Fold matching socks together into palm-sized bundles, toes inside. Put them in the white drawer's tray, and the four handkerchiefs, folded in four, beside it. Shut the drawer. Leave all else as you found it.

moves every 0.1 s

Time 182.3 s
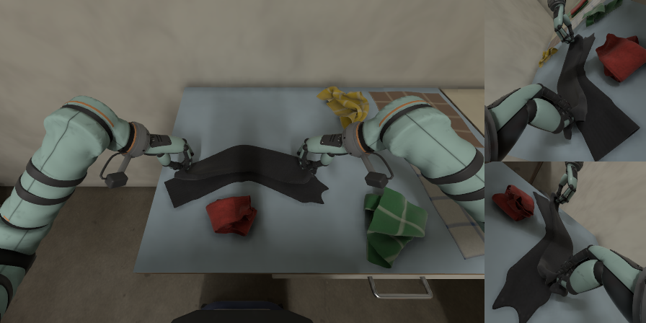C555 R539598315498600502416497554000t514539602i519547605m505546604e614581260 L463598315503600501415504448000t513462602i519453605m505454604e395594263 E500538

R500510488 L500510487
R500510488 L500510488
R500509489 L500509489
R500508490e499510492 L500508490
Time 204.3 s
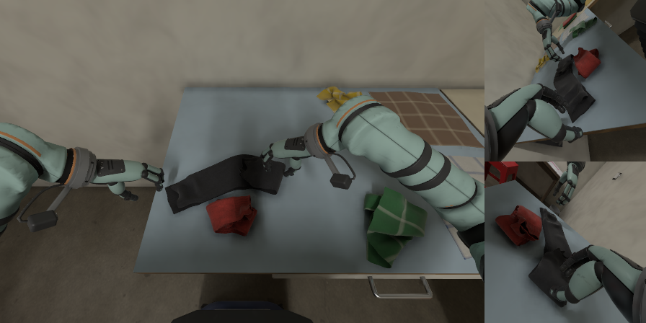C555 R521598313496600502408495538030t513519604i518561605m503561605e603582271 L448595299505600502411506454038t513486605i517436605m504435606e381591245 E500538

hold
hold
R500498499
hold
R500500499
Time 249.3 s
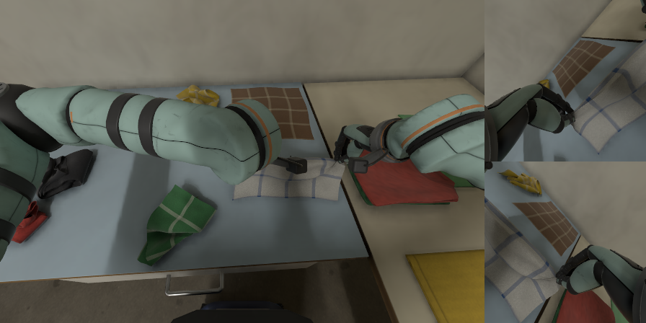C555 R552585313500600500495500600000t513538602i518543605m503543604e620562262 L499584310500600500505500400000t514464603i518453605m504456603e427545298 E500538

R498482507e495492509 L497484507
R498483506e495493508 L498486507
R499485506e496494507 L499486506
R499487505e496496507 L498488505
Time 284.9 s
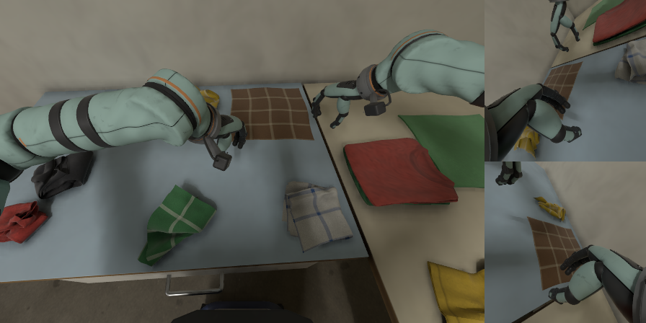C555 R550585343500600499442501581037t512515604i518564605m504564605e614533271 L492585319501600500446501416036t512485604i518436605m503436605e406555291 E500538

R498499520501515500500t500498500m500502500 L480498523500487501500t501502500i500498500m500498500
R499498514501513500500i500501500 L487498516500489500500
R499498508501511499500 L492498509501491500500
R499498504501506500500 L496498504501494500500t500501500
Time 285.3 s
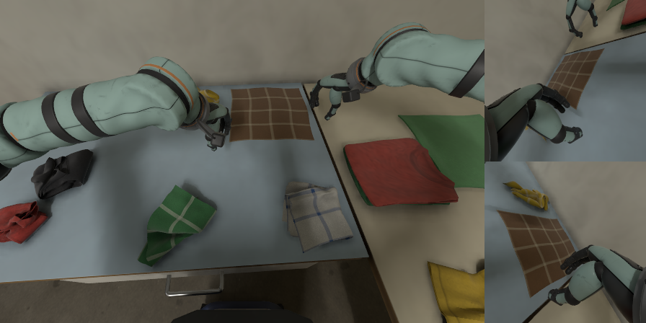C555 R550585350500600499460501591040t512513604i518565605m504566605e610533275 L486585327501600500461500408039t513486604i518434605m503434605e404554290 E500538

hold
hold
hold
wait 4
E493501
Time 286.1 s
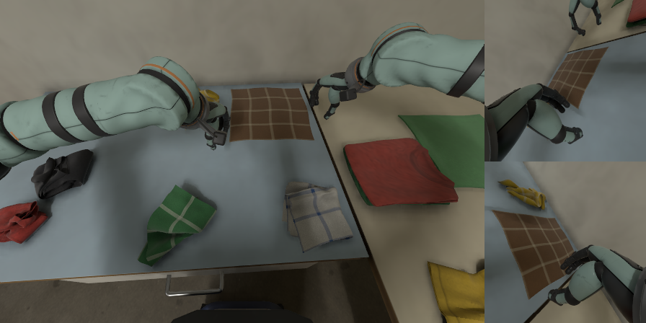C555 R550585351500600500461500592040t512513604i518565605m504566605e610533275 L486585327501600501463501407040t513487605i518434605m503434605e404553290 E500538

E473503
E443506
E410509
E381512
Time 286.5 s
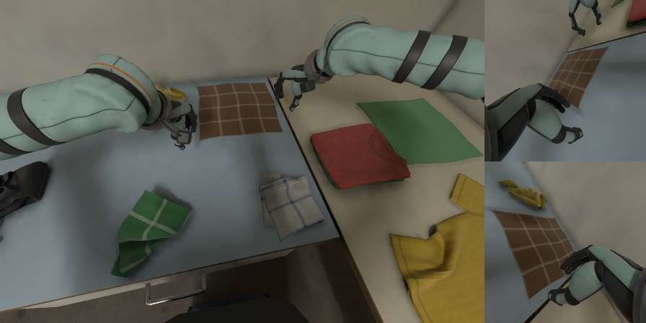C556 R525585359500600500444500583040t512513604i518565605m504566605e598533296 L467585323500600501481501402040t513487605i518434605m503434605e394553271 E488539

E361514
L501499499 E353515
E356514
E371513
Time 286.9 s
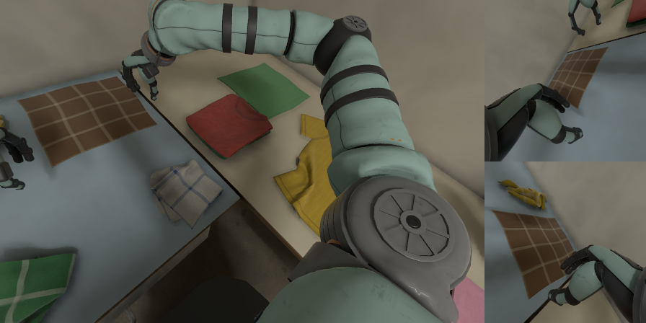C553 R446586351500600500407500536040t512513604i518565605m504566605e542534342 L419586289500600501541501409040t513487605i518434605m503434605e389554205 E453543

E395510
E428507
hold
hold
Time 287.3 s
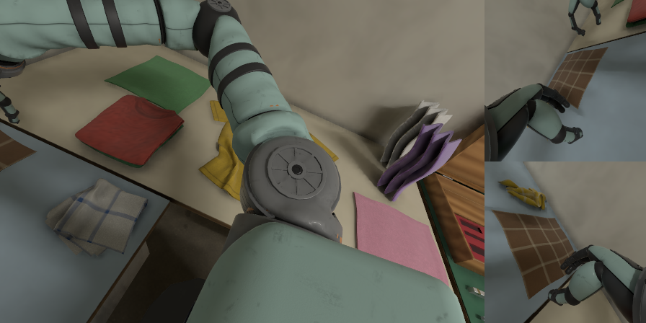C549 R404587323500600500400500498040t512513604i518565605m504566605e497535351 L402587255500600501572501431040t513487605i518434605m503434605e406556166 E431545

L501498499
hold
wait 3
E506500
E525497
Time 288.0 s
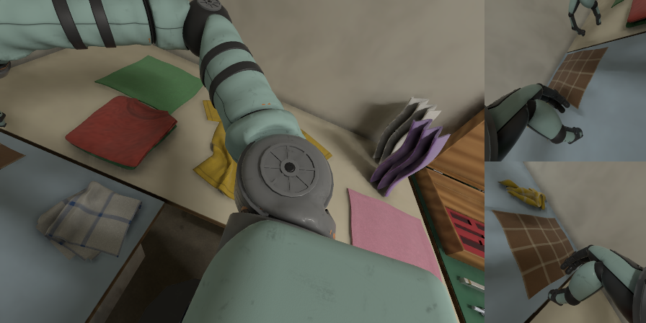C548 R403587322500600500400500497040t512513604i518565605m504566605e495535351 L402587254500600501573501432040t513487605i518434605m503434605e407555164 E430545

E555494
E588490
E616488
E635486
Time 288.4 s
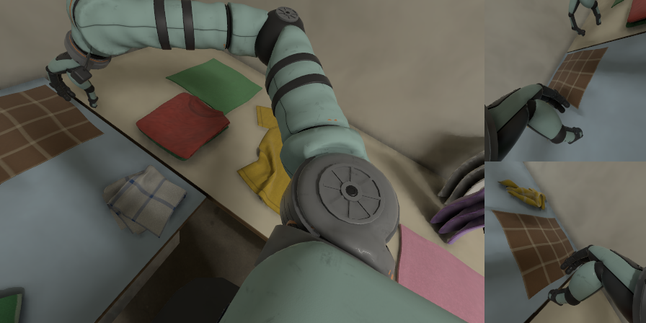C552 R438586348500600500404500529040t512513604i518565605m504566605e534534345 L415586284500600501547501412040t513487605i518434605m503434605e390554197 E449543

E643485
E638485
E620487
E593490
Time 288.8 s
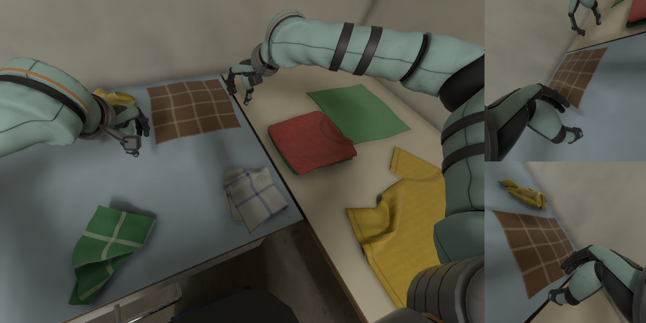C555 R514585360500600500437500578040t512513604i518565605m504566605e593533304 L459585320500600501489501401040t513487605i518434605m503434605e391553262 E483539

E558494
hold
hold
hold
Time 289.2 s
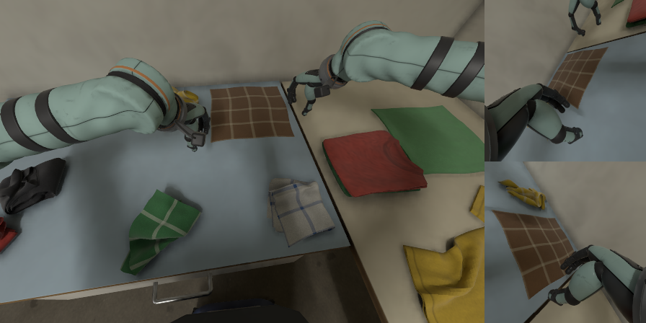C555 R539585355500600500453500588040t512513604i518565605m504566605e605533285 L477585326501600501471501404040t513487605i518434605m503434605e399553282 E495538

hold
hold
hold
R499500499500498500500 L500500502500502500500i500501500
R498502499500495500500t500501500m500499500 L501502505500504500500m500501500
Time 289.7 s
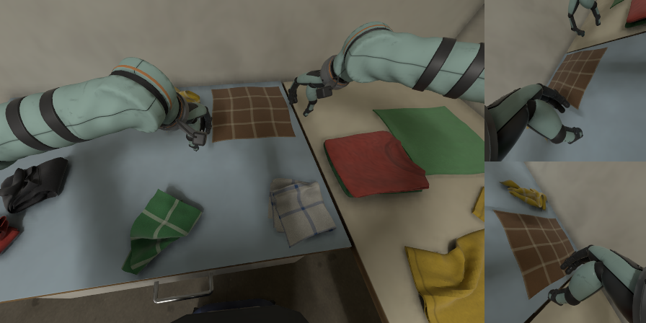C555 R539585355500600500451500587040t512513604i518565605m504566605e605533285 L478585327500600501468501405040t513487605i518434605m503434605e400554282 E495538

R498504499501493500500e497502503 L503504510500506500500
R497506499501492500500i500499500m500500501 L505507514500507500500t500499500
R497508500500491500500m500499500 L506509518501507500500
R496511500500490500500t500501500 L506510521501508500500
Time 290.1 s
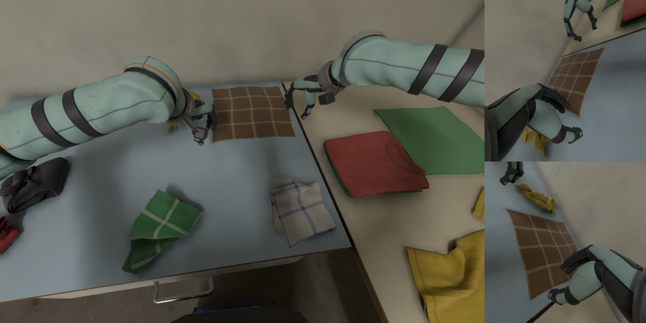C555 R538589355500600500440500580039t512514604i518565605m504565606e605535285 L480590334500600500458500409039t513486605i518435605m503435605e402558283 E495538

R495513500500490500500 L507511522501508499500
R496512500501490501500 L507512523501508499500t500499500
R496512499501490501500 L506513522501508500500i500501500m500501500
R496513499500490500500i500499500 L506513520501508500500
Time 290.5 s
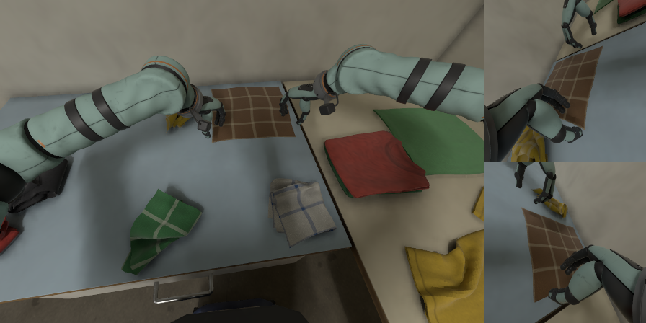C555 R536596355499600501428499570038t512514604i518565605m504564605e604540286 L483596344500600500447501415038t513486605i518435605m503435605e408563285 E495538

R496512499500491500500 L506512517501507499500
R497512499501492500500 L504511513501506499500
R498510499501494500500m500499500 L502510508501505500500
R499508499500496500500 L501509504501503500500
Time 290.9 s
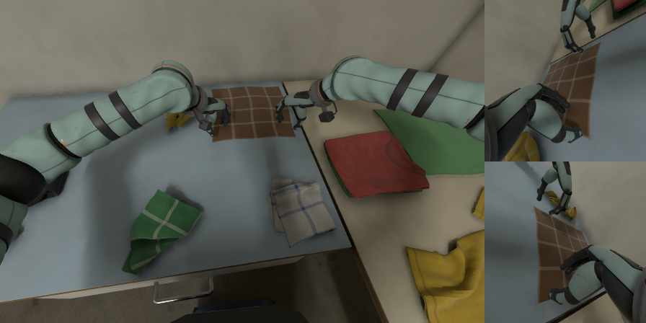C555 R535601355499600501421498561037t512515604i518564605m504564605e603544287 L485601350501600501440501420037t513485605i518436605m503436605e412566286 E495538

R499508499 L501508501501502500500
R499508499 L500508499
R499507498 L499507498
R500507498 L500507499
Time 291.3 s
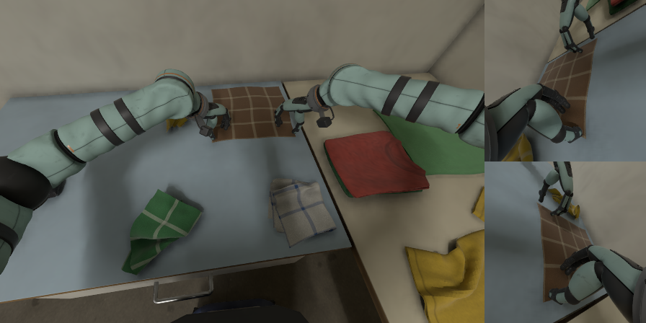C555 R535605355499600501421499561037t512515604i518564605m504564605e602547288 L485605350501600501439502421037t513485605i518436605m503436605e413569285 E495538

R500506499 L500506499
R500505499 L499505499
R499503499 L499504499
R499503499 L499503499
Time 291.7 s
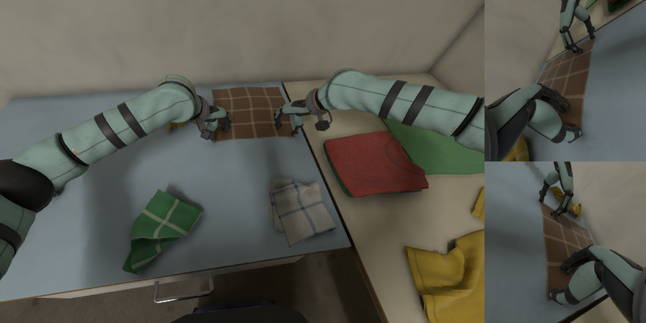C555 R535607356499600501421499561036t512515604i518564605m504564605e602548289 L485607351501600502439502421036t513485604i518436605m503436605e413570286 E495538

Rt501500500
hold
hold
Rt501503500i500498500m500499500 L500503500t500498500i500502500m500501500
R499503500t502511499i500493499m500497500 L501503501t501489498i499508499m500504499
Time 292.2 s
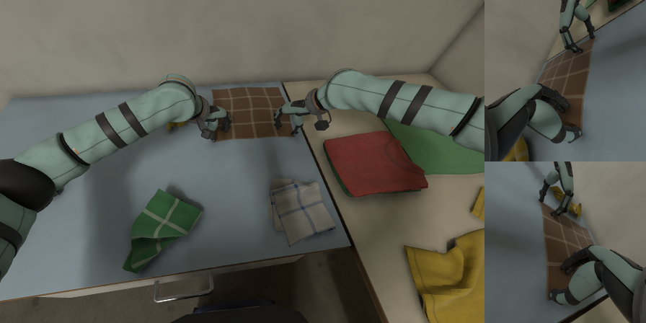C555 R535607356499600501421499561036t512515604i518563605m504563605e602549289 L485607351501600501439501421036t513485604i518437605m503437605e414570286 E495538

R498503501t503522495i500485497m500493498 Lt502477494i499515497m500508498
R497503501t504533489i499479494m500489497 L501503501t503466489i499521494m500511497
R497502501t503529489i499481494m500488497 L501502502t503472489i500518494m500511497
R499501500t502517493m500490498 L500501501t502483493i500515495m500509498
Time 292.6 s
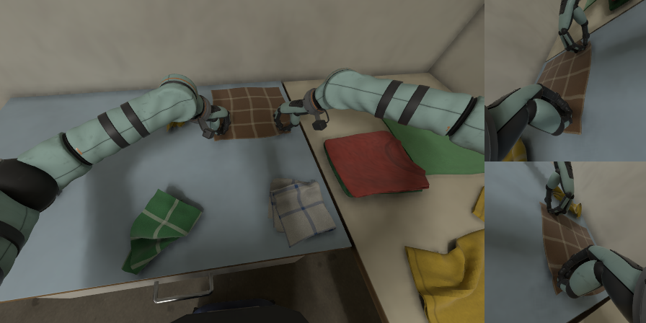C555 R534608357499600501421499561000t514538599i517549602m504553602e601549289 L486608351501600501439502421000t514458597i518452602m503447602e414570286 E495538

R500500499t501509496i500491497 L500499500t501494498i500508497m500507499
R499500500t501508497m500496500 L501499500t498517508i500493504m500496504
R498500500t501506498i500491498 Lt499515507i500493503m500494504
R498500500 L501500501i500494503m500497503
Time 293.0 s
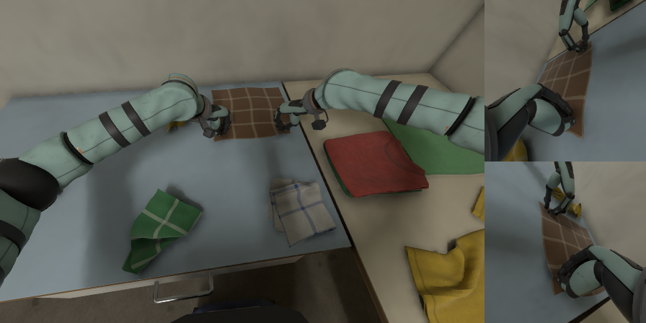C555 R533608357499600501421498561000t513537600i517547603m504548602e601549290 L487608352501600502439502421006t513467603i518450604m503448604e415570286 E495538

R498500501t501506498 L501501501t500507502i500497502
R498500501t501508497i500492497m500498500 L501502501t500504502m500501501
R498500501t502509497i500492497 L501502501t500500501i500499500m500499500
R498500501t502511496i500491497m500496500 L500502501t501490497i500504498m500502499
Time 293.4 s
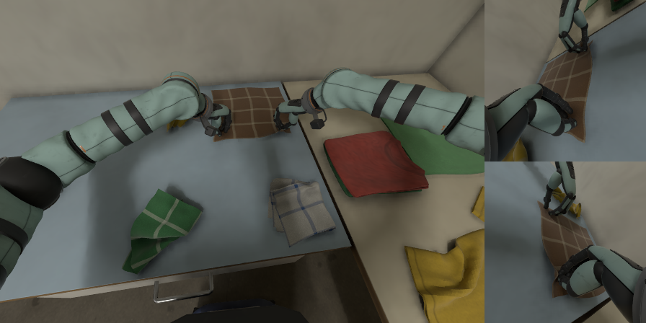C555 R533608358499600501421498561000t512539600i518544602m504546602e600549290 L487607353501600502439502421008t513470604i518449605m504449605e416570287 E495538

R497500500t503515493i499488495m500495499 L500502501t502479491i499512495m500506497
R497500500t504517491i499487494m500494498 L501502501t504473486i499517493m500509496
R498500500t505518490i499486493m500494497 L501501501t503478488i499514494m500508497
R498500500 L501500501i500514494
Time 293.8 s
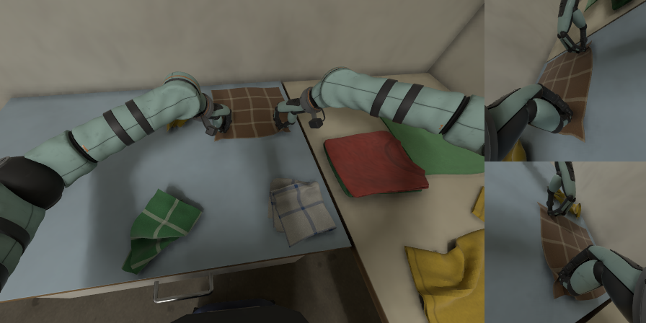C555 R532608358499600501421498561000t510541600i515543603m503545603e599549291 L488608354501600502439502421000t511458600i516454603m503455602e417570287 E495538

Rt506518490i501485493 Lt501511505i501496502m500497503
Rt506519490m501493498 Lt502506505i502499502m500500503
Ri500485493
Rm501493497 Lt501500502i501501501m500503501
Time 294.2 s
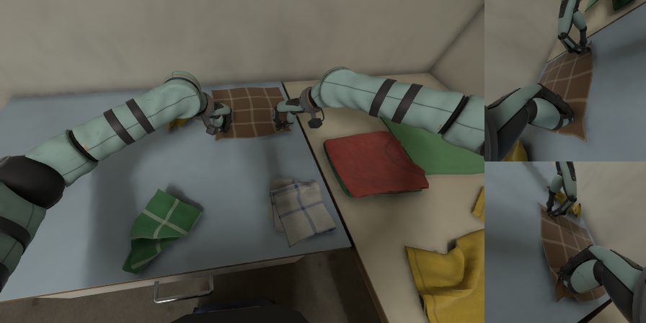C555 R532608358499600501421498561000t510543600i517540602m503543603e599549291 L488607354501600502439502421000t512462604i517454605m503455605e417570287 E495538

Rt506518490i499486493m501493497 Lt501498501i500503501m500504501
Rt506519489 Lt501497500i500504500m500505500
Li500505500m500505500
Ri499486492m501492496 Li500506499m500505500
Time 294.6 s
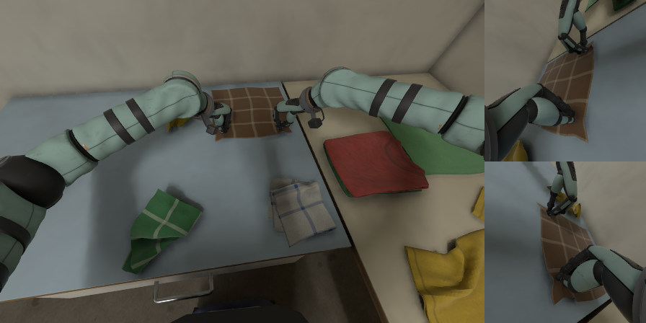C555 R532608358499600501421498561000t510543600i517539603m503544603e599549291 L488607354501600502439502421000t512462605i518455606m503458606e417570287 E495538

Li500506498
Rt506519488 Lt502488496i499508497m501504498
Lt504475489i498515493m501507495
Lt506464480i497522488m502510493
R500498499 L499500498i497522488
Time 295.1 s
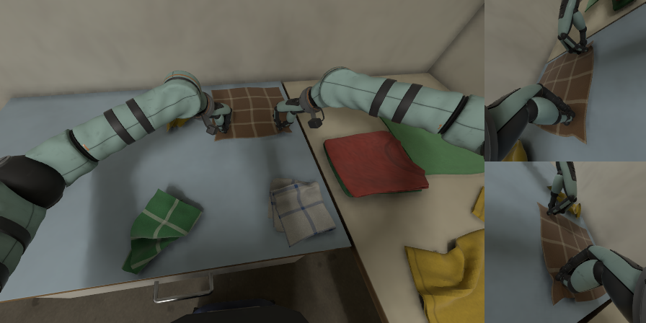C555 R532608358499600501421498561000t511543600i517539603m503544603e599549291 L488607354501600502439502421000t511457603i518459605m502461604e417570287 E495538

R500495499 L498497498
R500494499 L499496498m502509495
hold
Lt506474484
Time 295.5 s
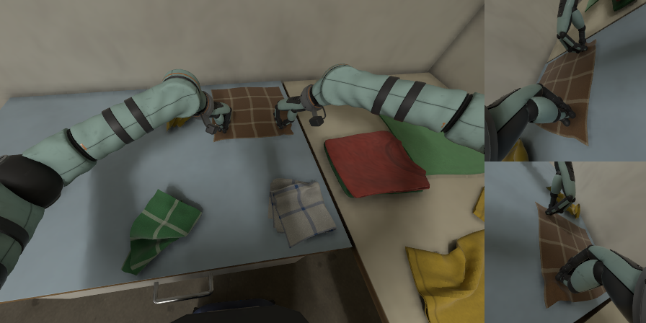C555 R532607358499600501421499561000t511543600i517539603m503544603e599548290 L488607353501600501439502421000t512453602i518459605m504464603e417569287 E495538

R499499498
Rt505518490i499487493m501492497 L499499499t501507503i499499501m499492504
R500498499t504511494i500492497m500495499 L499498499t501511503
Rt502504498i501497500m500498500 L500498499t501511503i500499499m499491504
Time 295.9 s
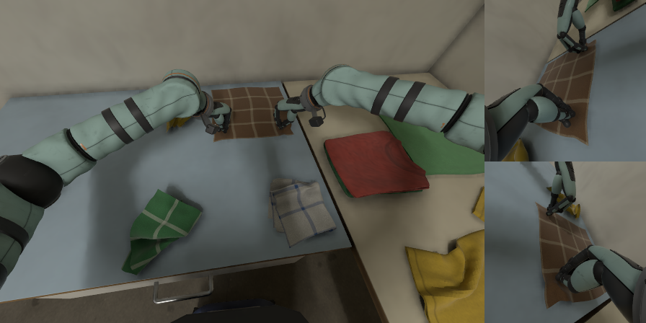C555 R532607358499600501421499561000t511543600i518539603m504544604e599548290 L488606353501600501439502421000t511455603i518456606m504467601e416569287 E495538

Rt501497501i500502502m499500501 Lt500509502
Rt499492502i499506503m500501501 Li501501499m498491504
hold
Lt499508502i501499500
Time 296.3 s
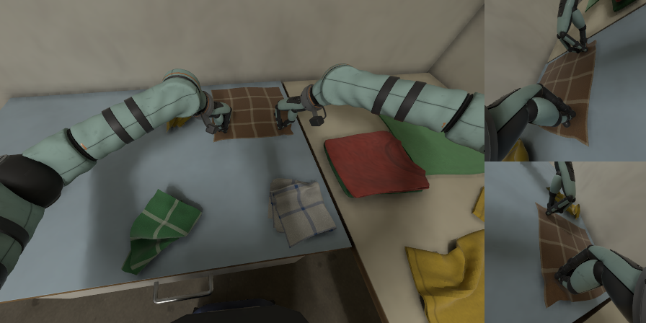C555 R532606358499600501421499561000t511540601i519541605m503544605e599548290 L488606353501600501439502421000t511456602i519458606m504466600e417569287 E495538

hold
Rt500496501 Lm498492505
Li501499500
Lt498508501m497492505
Rm500499500
Rt502510497i499493497m500496498
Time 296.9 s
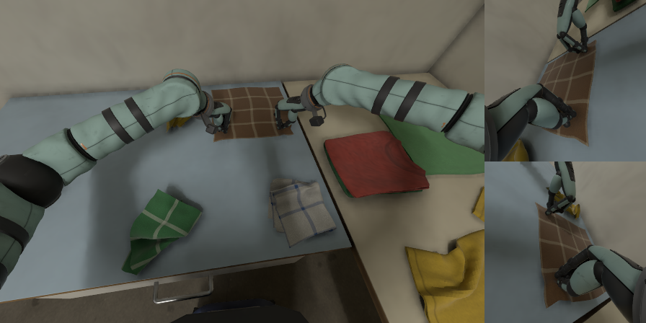C555 R532606358499600501421499561000t511536601i520543606m503544605e599548290 L488606353501600501439502421000t512457601i520459605m504467600e417569287 E495538

Rt503521490i498485492m501492495 Lt498505501i501499500m497492505
Rt500496502i499500500m500498500 Lt497504501
Rt500494503i501503501
hold
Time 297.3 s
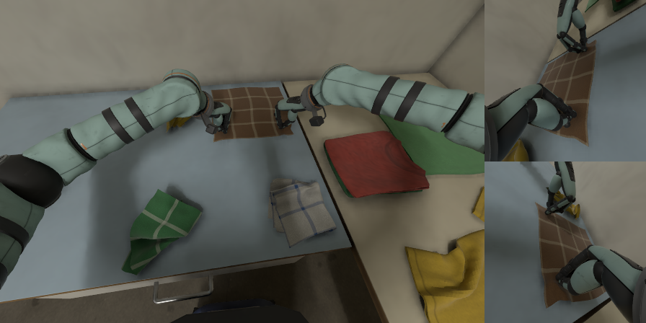C555 R532606358499600501421499561000t510538602i517542605m503544606e599548290 L488606353501600501439502421000t512458601i520460605m504467600e417569287 E495538

Li501498501
Rt501499501i500498500m500496500
Ri500496499m500495500 Lt496505501i502498501m496492506
Rt501501501i499496499
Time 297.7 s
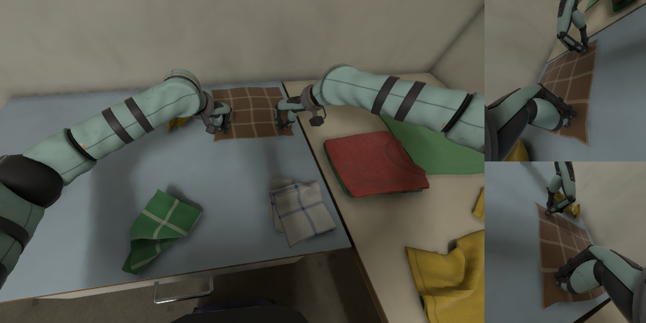C555 R532606358499600501421499561000t511534604i519542605m503541606e599548290 L488606353501600501439502421000t512457601i521459605m504467600e417569287 E495538

Rt501502500 Lt496505501m496492505
Rt501505498i498494498m501496498
Rt503518492i497486493m502492495
Rt504525487i496481490m502489493
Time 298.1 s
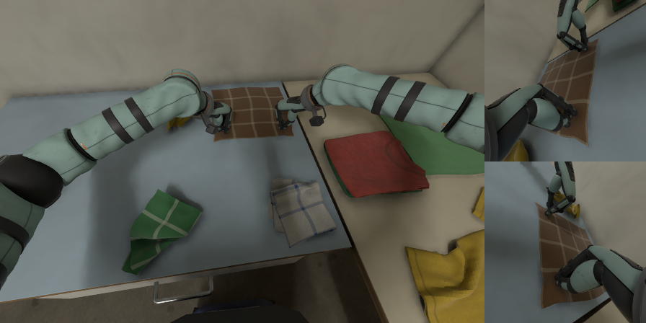C555 R532606358499600501421499561000t511536603i518538604m502538606e599548290 L488606353501600501439502421000t513457600i522458605m504467601e417569287 E495538

R500496499500503500500t504520491i497486493m501493495 L498495499500496500500t496507501i500498500m496491504
R501492499500508500500t503509497i499496498m501499498 L497492499500492500500t495509502i501497501m496490505
R502489499500511500500t502493501i501511502m500511501 L497490499500490500500t495517503i501490502m495485505
R502489500501512500500t501495501i501508502m498506500 L496490499500488500500t495514503i501492502m497489504
